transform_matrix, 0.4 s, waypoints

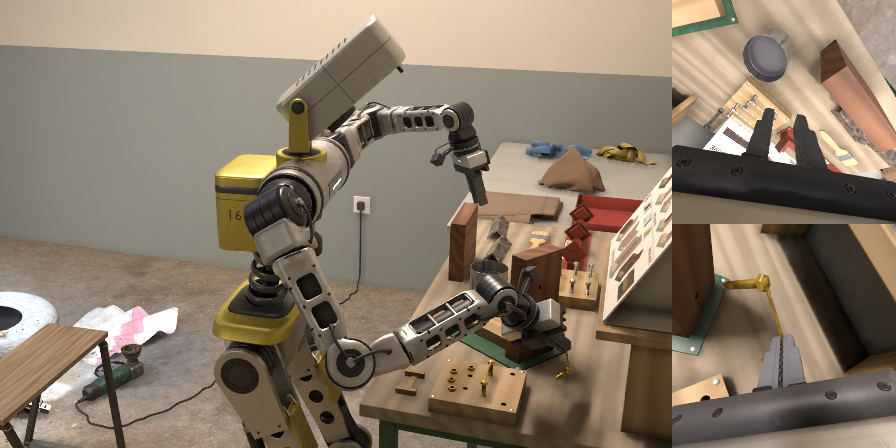R 578 -109 922, 61 47 -64, 79 -31 53, 2. L 385 361 1051, 30 -1 -95, -43 89 -14, 24. Base. Camera 477 -1584 1667, -21 92 -33, 97 22 0
right matrix: -0.049 0.791 0.610 0.578 0.824 -0.313 0.472 -0.109 0.564 0.526 -0.636 0.922; gripper: 0.002
left matrix: -0.851 -0.430 0.302 0.385 -0.453 0.891 -0.006 0.361 -0.267 -0.142 -0.953 1.051; gripper: 0.024
base: 0.000 0.000 0.000

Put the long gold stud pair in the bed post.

right matrix: -0.066 0.958 0.279 0.593 0.424 -0.226 0.877 -0.079 0.903 0.176 -0.392 0.919; gripper: 0.000
left matrix: -0.851 -0.430 0.302 0.385 -0.453 0.891 -0.006 0.361 -0.266 -0.142 -0.953 1.051
